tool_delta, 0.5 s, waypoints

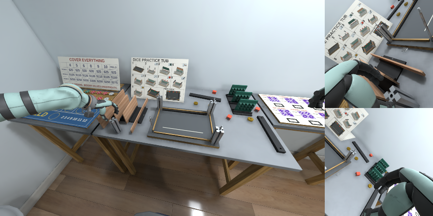R 392 195 190, 0 100 0, 19 0 98, 40, tips 12 13 104, 20 66 105, 5 66 105. L -270 385 379, 0 100 0, -50 0 -86, 44, tips 13 -11 104, 20 -68 105, 5 -67 105. Base. Camera 517, -2 67 74, 100 3 0

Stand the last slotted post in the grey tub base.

R500500500500500500501t500500500i500500500m500500500 L499500526500500500501t500499500i500501500m500500500 B500500500
